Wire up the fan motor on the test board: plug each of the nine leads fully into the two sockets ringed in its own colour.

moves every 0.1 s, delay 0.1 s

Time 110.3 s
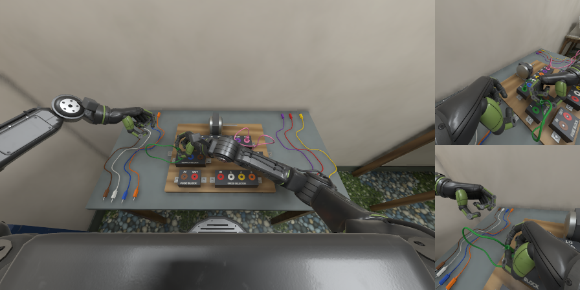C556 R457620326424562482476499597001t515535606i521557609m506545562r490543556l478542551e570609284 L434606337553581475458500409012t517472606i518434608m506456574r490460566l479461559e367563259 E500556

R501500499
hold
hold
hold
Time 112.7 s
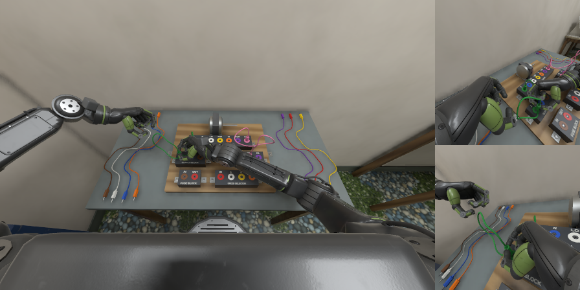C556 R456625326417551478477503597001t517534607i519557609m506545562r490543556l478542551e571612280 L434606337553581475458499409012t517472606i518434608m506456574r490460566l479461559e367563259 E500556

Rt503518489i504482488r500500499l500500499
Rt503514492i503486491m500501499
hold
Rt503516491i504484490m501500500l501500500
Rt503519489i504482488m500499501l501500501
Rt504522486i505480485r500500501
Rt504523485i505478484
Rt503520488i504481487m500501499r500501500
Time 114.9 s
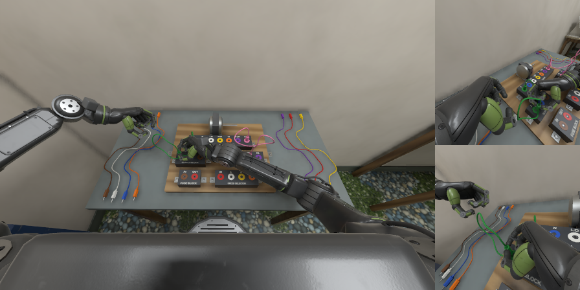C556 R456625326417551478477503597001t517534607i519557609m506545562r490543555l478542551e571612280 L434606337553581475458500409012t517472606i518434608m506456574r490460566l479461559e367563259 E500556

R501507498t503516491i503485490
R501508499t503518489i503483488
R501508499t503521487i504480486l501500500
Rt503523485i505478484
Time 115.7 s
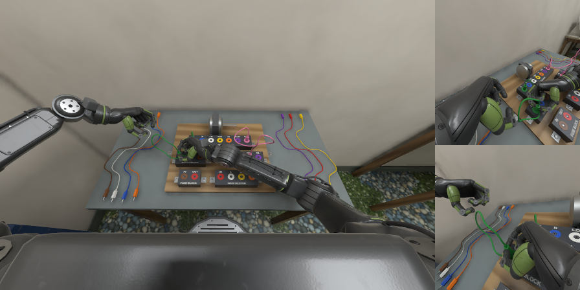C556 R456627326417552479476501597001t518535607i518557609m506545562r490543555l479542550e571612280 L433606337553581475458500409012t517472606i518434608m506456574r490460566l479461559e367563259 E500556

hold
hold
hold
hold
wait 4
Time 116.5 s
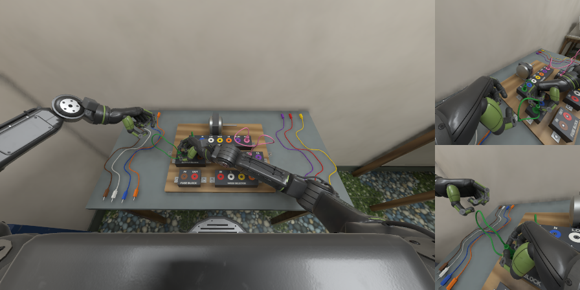C556 R456627326417552479476501597001t518535607i518557609m506545562r490543555l479542550e571612280 L434606337553581475458500409012t517472606i518434608m506456574r490460566l479461559e367563259 E500556

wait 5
R500501500499500501500
R500497501
R500497501
R500497501500500502500
hold
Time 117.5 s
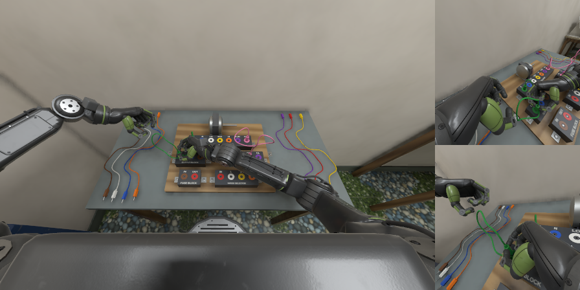C556 R456626326418552478476502597001t518535607i518557609m506545562r490543555l479542550e571612280 L434606337553581475458500409012t517472606i518434608m506456574r490460566l479461559e367563259 E500556

hold
hold
hold
R501499497
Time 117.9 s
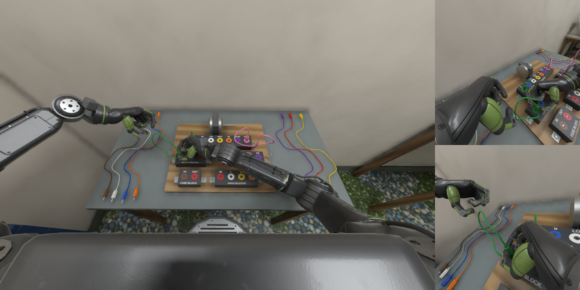C556 R456626326417552479476502597001t518535607i518557609m506545562r490543555l478542550e571612280 L434606337553581475458500409012t517472606i518434608m506456574r490460566l479461559e367563259 E500556

R502499494
R502500494
hold
Ri507473478
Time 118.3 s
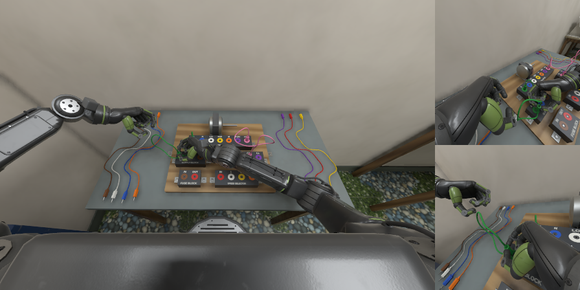C556 R456625325417551479476501597001t517535607i518558609m506545562r490543555l478542550e572612279 L434606337553581475458499409012t517472606i518434608m506456574r490460566l479461559e367563259 E500556

hold
hold
hold
R501499499500500500500
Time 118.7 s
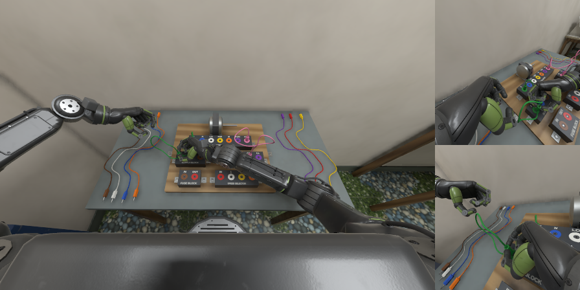C556 R456625325417551479476501597001t516535607i518558610m506545562r490543555l478542550e572612279 L434606337553581475458499409012t517472606i518434608m506456574r490460566l479461559e367563259 E500556

hold
hold
hold
R501499499
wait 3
Rt505527480
Rt504520487i505481485m500499503r500499502l500499501
Rt502506496i501495494m500498507r500498506l500499504
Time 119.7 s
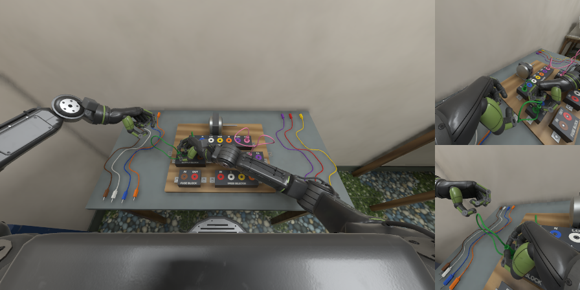C556 R456625325417551479476501597001t516535607i518558610m506545562r490543555l478542550e572612279 L434606337553581475458500409012t517472606i518434608m506456574r490460566l479461559e367563259 E500556

Rt501496501i499505498m500499507r500497507l501497508
Rt501494499i499506498m500500506r500499508l500498505
Rt501494500i500506499l500499504
Ri499503500m500500502r500500502l500500504
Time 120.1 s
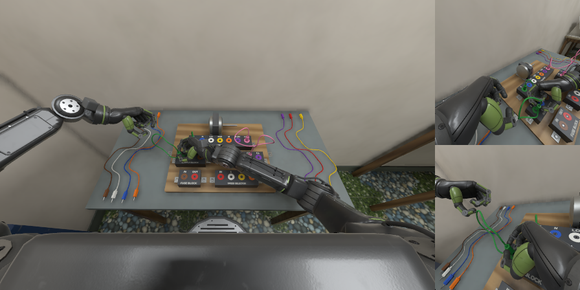C556 R456625325417551479476501597005t517533607i518561607m506543570r490540563l479539557e572612279 L434606337553581475458500409012t517472606i518434608m506456574r490460566l479461559e367563259 E500556

Rt500499500m500500502r500500501
Rt500501500i500499501m500500503l500500504
R501500499500500499500l500500503
R501499498501500497500
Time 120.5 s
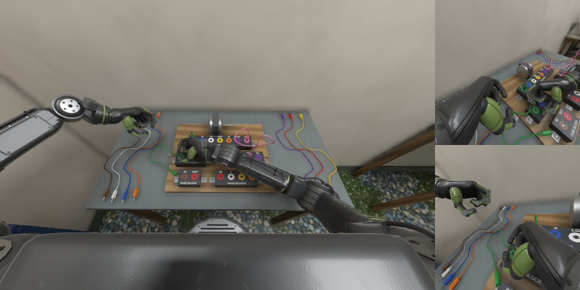C556 R456625325417551479476501597009t518530606i518565608m506543573r490540566l479539560e571612279 L434606337553581475458500409012t517472606i518434608m506456574r490460566l479461559e367563259 E500556

R500496499503500492500l500500501
R500493500504500489500
R499492500503499490500l500500499
R500493500502499492500l500500498
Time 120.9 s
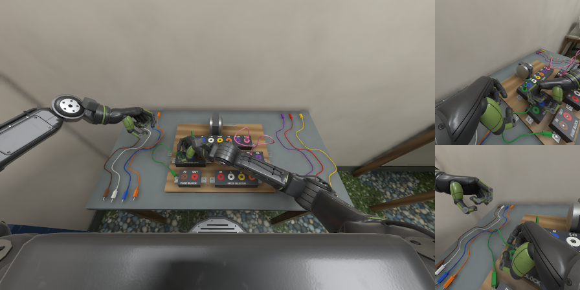C556 R456625325423561481476500597008t518531606i518564608m506543574r490540566l479539562e569611281 L434606337553581475458499409012t517472606i518434608m506456574r490460566l479461559e367563259 E500556

R501496499502500496500
R501498499l500500498
R501499499500500500500
hold
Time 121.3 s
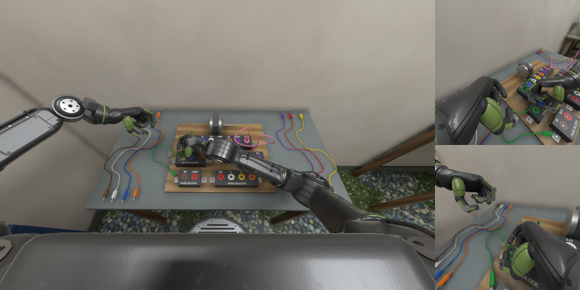C556 R456623325428567482476500597008t518531606i518564608m506543574r490540566l479539560e568610284 L434606337553581475458500409012t517472606i518434608m506456574r490460566l479461559e367563259 E500556

Rt500505500i501495500
hold
Ri501495500
Ri500495500
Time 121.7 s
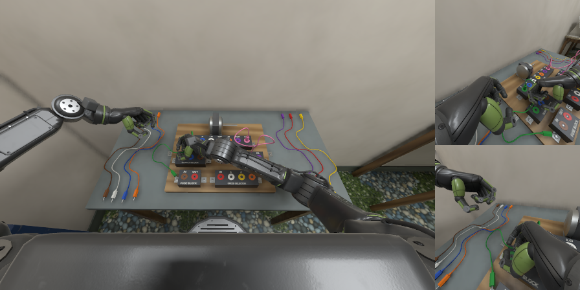C556 R456623325428567482476500597002t518535606i519559608m506543574r490540566l478539560e568610284 L434606337553581475458500409012t517472606i518434608m506456574r490460566l479461559e367563259 E500556

Ri500495500
Rt500501500i500495500
Rt500502500i501495499
Rt500503500i501495499
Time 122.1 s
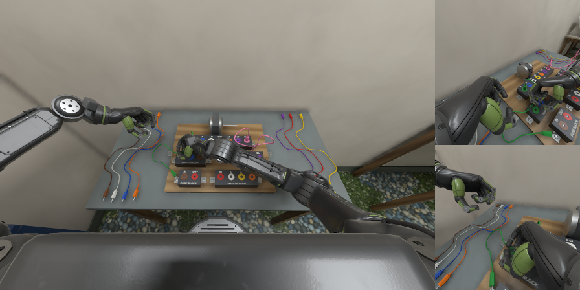C556 R456623325428567482476500597000t518536606i519554608m507543574r490540566l478539560e568610284 L434606337553581475458500409012t517472606i518434608m506456574r490460566l479461559e367563259 E500556

Rt500503500i501495499
Rt500504500i501496499
Rt500505500i500497499
R501500499
R501501499t500506499
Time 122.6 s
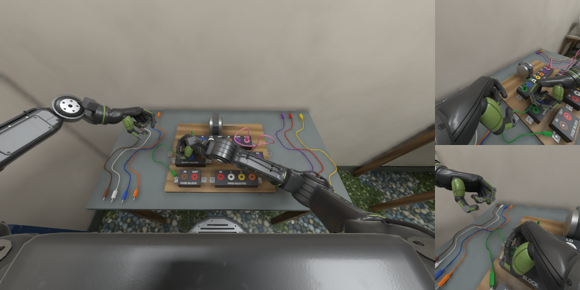C556 R456623325428567482476500597000t518539607i520550608m506543574r490540566l478539560e568610284 L434606337553581475458500409012t517472606i518434608m506456574r490460566l479461559e367563259 E500556

R501502499t500506499
R501504499t500506499
R501505499t501507498
R501504499t502509494i502492494m500500499r500500499l501500499
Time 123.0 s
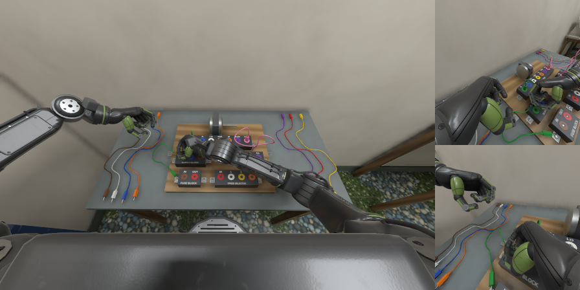C556 R456625325428567482476500597000t517541608i519551609m507543574r490540566l478539560e568610283 L434606337553581475458500409012t517472606i518434608m506456574r490460566l479461559e367563259 E500556

R501504499t504518487i504483487m500500497r500500497l501500497
R501504499t505525478i506477478
R501504499t506526477i507475477m500500497r500500497l501500497
R501504499m500500497r500500497l500500498
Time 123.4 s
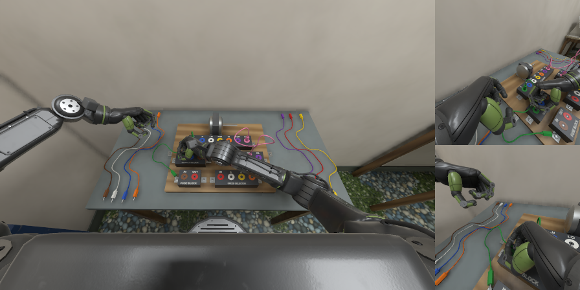C556 R456627325428567482476500597000t517542607i519551609m507544572r490540563l479539557e568611282 L434606337553581475458500409012t517472606i518434608m506456574r490460566l479461559e367563259 E500556

R501504499m500500497r500500497l500500498
R501505499m500500497r500500497l500500498
R500506499m500500497r500500497l500501498
R500507498m500500497l500501498
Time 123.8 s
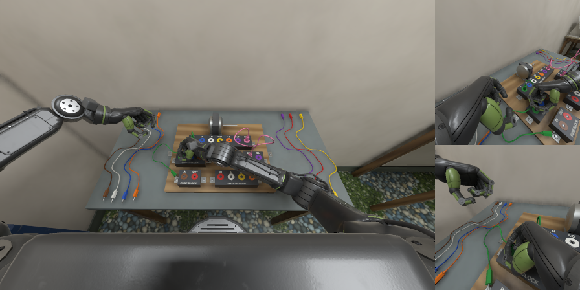C556 R456629326428567482476499597000t517543607i519551608m507544569r491540560l479539554e568611282 L434606337553581475458500409012t517472606i518434608m506456574r490460566l479461559e367563259 E500556

Rm500500497r499501498l500501498
Rm500500497
Rl500501499
R500504497m500501498r500501499
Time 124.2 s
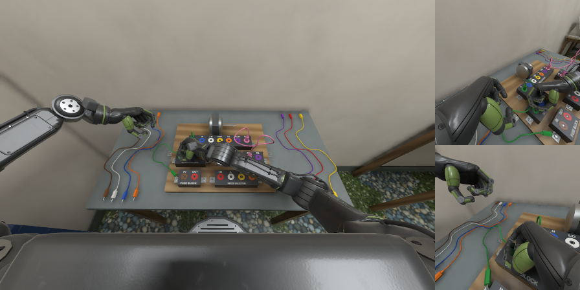C556 R456630326429568483475499597000t517543607i519551608m507544565r490540557l479540552e568611282 L433606337553581475458500409012t517472606i518434608m506456574r490460566l479461559e367563259 E500556

Rr500502499
Rl499501499
hold
Rr499501499
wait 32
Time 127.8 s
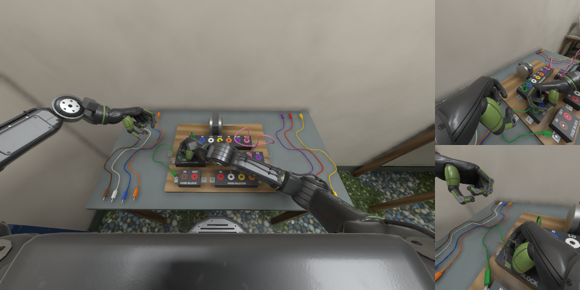C556 R456630326429568483475499597000t517543607i519551608m507545563r490543556l478542550e568611282 L433606337553581475458500409012t517472606i518434608m506456574r490460566l479461559e367563259 E500556

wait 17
R500501497t506526478
R500497497t504521482i505480482m500500501r500500501l500499501
R500491497t502507493i502495493m500498504r501497503l501498503
R501484498t501491500i499510499m500498507r500498506l501497507
R502477498t500485500i498514500m499501508r500499509e501493509
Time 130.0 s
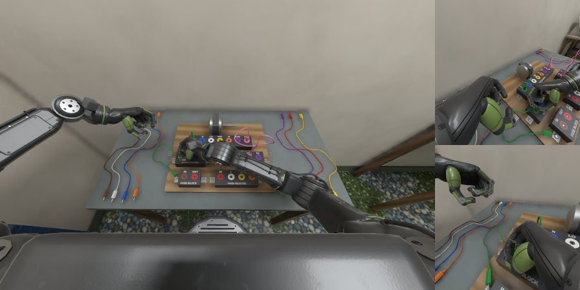C556 R456628325429568482475500597000t517543607i520551608m507544564r490542557l478541551e568611282 L434606337553581475458499409012t517472606i518434608m506456574r490460566l479461559e367563259 E500556

R503473498500501500500m499500506
R508472496500502499500i498507501m500500505r500500504l500500502
R513472493501502498500l500500502
R520474489501503497500
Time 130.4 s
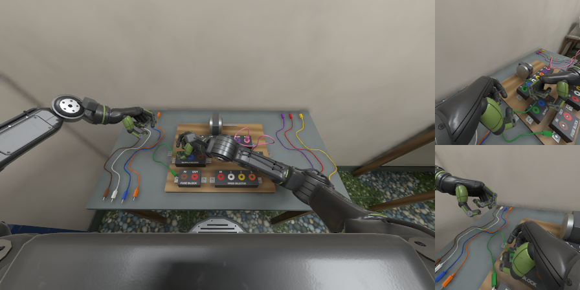C556 R458617325428568483477500597011t517529607i518565608m506543573r490540565l479539558e569608285 L434606337553581475458499409012t517472606i518434608m506456574r490460566l479461559e367563259 E500556

R524476486501505496500
R528478485501506495500
R530479484500506495500
R527482486500505495500e512492503
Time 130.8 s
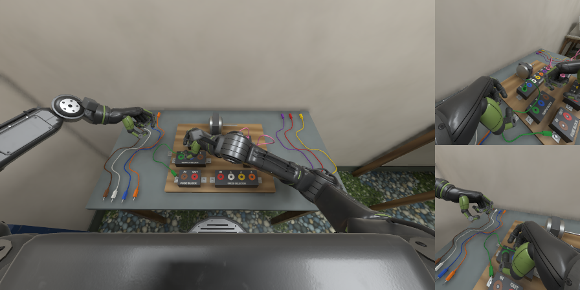C556 R468607320431572489484500599012t517528607i517566608m507543574r490540566l479539559e573607286 L434606337553581475458500409012t517472606i518434608m506456574r490460566l479461559e367563259 E500556

R522486488501504496500e509492505
R515490492501503497500e505495503
R509494494500501498500
R505496497
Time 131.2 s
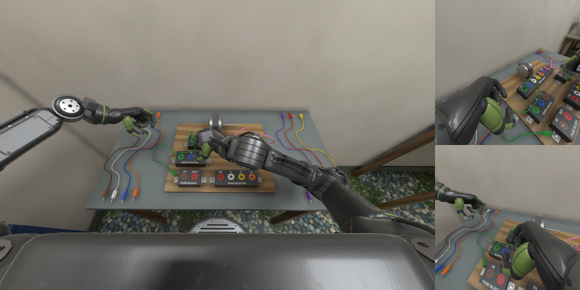C556 R477601315435576494491499600012t517528607i517566608m507543574r490540566l479539559e578604286 L433606337553581475458499409012t517472606i518434608m506456574r490460566l479461559e367563259 E500556

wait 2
R501499499
hold
Lt501503504i499496506
Lt500513514i497484515
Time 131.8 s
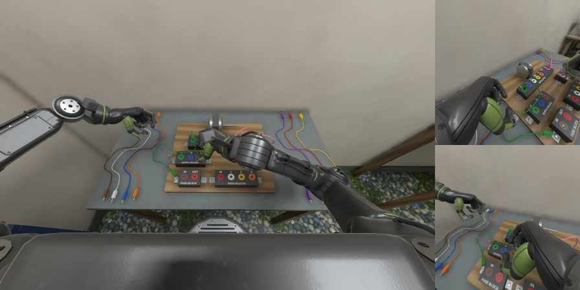C556 R479601315436577494491500600012t517528607i517566608m507543574r490540566l479539559e578604287 L434606337553581475458499409012t517472606i518434608m506456574r490460566l479461559e367563259 E500556

Lt501526518i497470516
Lt498532512i499467508
Lt499527503i501479501
Lt497515499i501491499
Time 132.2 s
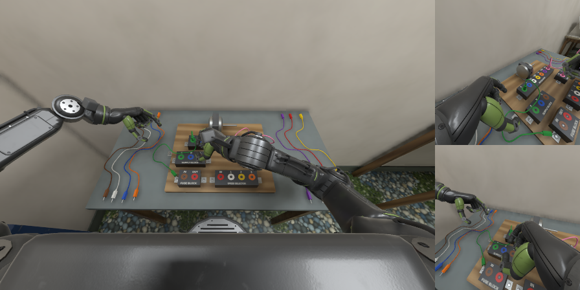C556 R479601315436577494491500600012t517528607i517566608m507543574r490540566l479539559e578604287 L434606337553581475458500409052t518497624i514403625m506456574r490460566l479461559e367563259 E500556

Lt498507499
hold
L501499498t500490501i500505502
L499499494t500484501i500512501
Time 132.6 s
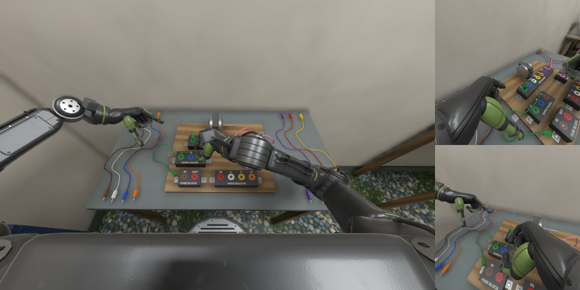C556 R479601315436577494491500600012t517528607i517566608m507543574r490540566l479539559e578604287 L434606337553581475458500409071t515512623i515395624m506456574r490460566l479461559e367563259 E500556

L497501490501499501500t500485501i500512501
L496508486501498502500t500488500i500512500
L495516483501497503500t500487500i500512500
L495525481502496504500t500487500i500512500
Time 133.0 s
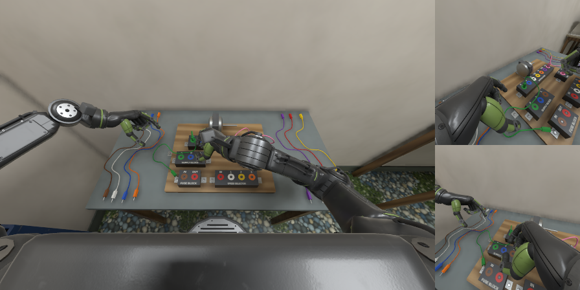C556 R479601315436577494491500600012t517528607i517566608m507543574r490540566l479539559e578604287 L432608333552582476459500409048t515495625i515409625m506456574r490460566l479461559e366561255 E500556

L494532481502495504500t500488500i500512500
L496537485501496504500t500490500i500512500
L498537491501497503500t500491500i500512500
L499530495501498502500t500492500i500510500
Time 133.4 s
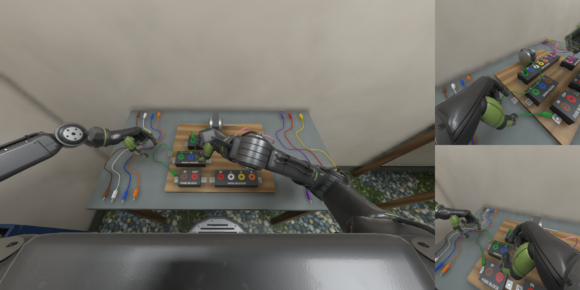C556 R479601315436577494491500600012t517528607i517566608m507543574r490540566l479539559e578604287 L429622326549585481465499406025t515480625i515424626m506456574r490460566l479461559e364559249 E500556

L500522497501499502500t501490498i501512498m500500499r500500499l500500499
L500513498t500498500i500503500m501500500r499500500l500501500
L501507499t501488497i502513497m500500499r500500499l500500499
Lt502475491i504524490m500500497r500500497l501500498
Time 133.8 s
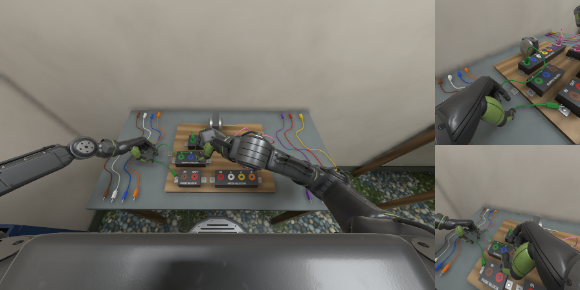C556 R479601315436577494491500600012t517528607i517566608m507543574r490540566l479539559e578604287 L429633325547587483467499406009t516470624i516437625m506456574r490460566l478461559e365562250 E500556

Lt500502501i499497501m500500501r500500501l501500501
Lt499511503i497487504
Lm500500502r500500502
Li497495501
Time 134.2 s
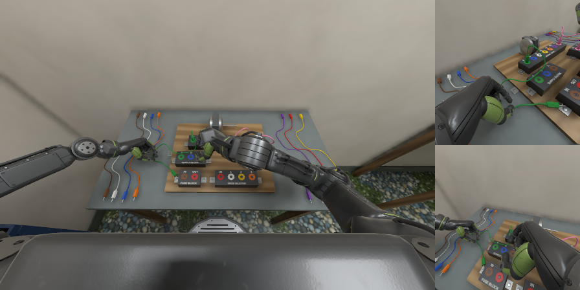C556 R479601315436577494491500600012t517528607i517566608m507543574r490540566l479539559e578604287 L429634325547587483467499406003t516466623i518439625m507457574r490460566l479461559e365562250 E500556

Li499499500
hold
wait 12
L502500499
L503502498
